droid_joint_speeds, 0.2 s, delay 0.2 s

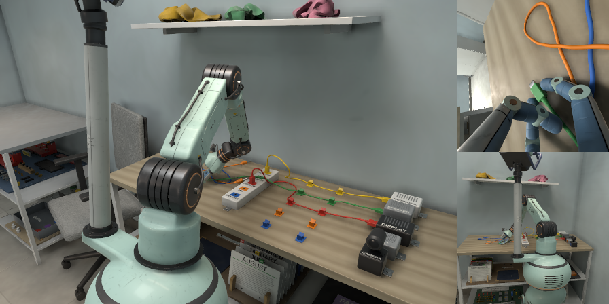R joints -18 46 93 60 59 38, 402 345 20, -32 71 -63, 25 -57 -78, 33, tips 0 29 102, 20 10 147, -20 11 147. Torso joints 228. Base. Camera -486 -518 622, 73 57 -37, 60 -80 -3

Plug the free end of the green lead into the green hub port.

[0.00, -0.01, 0.01, 0.00, 0.00, 0.00, 0.73, 0.000, 0.000, 0.000, 0.000, 0.006, 0.002, 0.000, 0.006, 0.003, 0.000, 0.000, 0.000, 0.00]
